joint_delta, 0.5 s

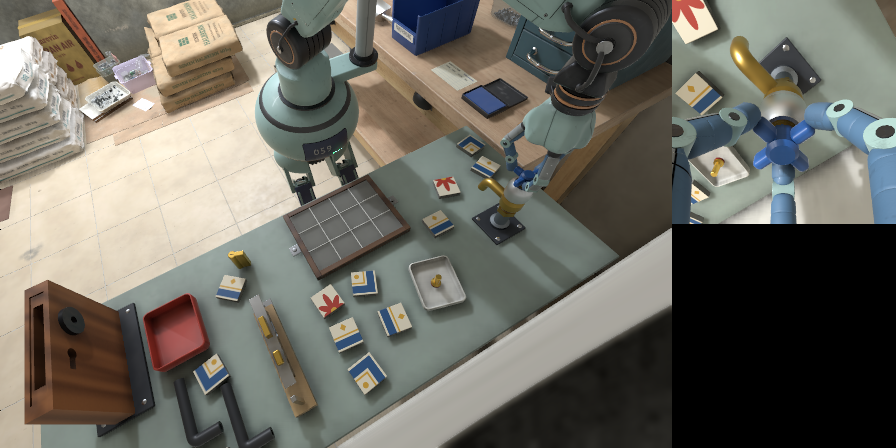R joints -23 31 70 -4 72 1, 530 222 163, 0 0 -100, 92 39 -1, 37, tips 0 -27 147, 22 12 147, -24 13 147. Torso joints 256. Base. Camera 757 -217 642, -51 15 -85, 41 91 -9

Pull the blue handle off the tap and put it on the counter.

R499496482500522499483t500532481i462480471m538478470 B500500500
